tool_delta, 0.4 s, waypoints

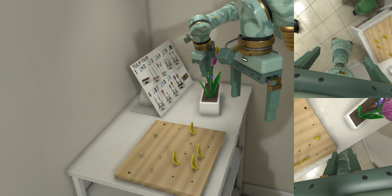R 197 526 1178, 14 98 17, 63 -22 75, 25. L 197 346 587, 0 100 0, -33 0 94, 110. Base. Camera 817, -5 47 88, 100 10 0

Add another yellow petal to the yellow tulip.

R465403527502514435500 L500500500 B500500500
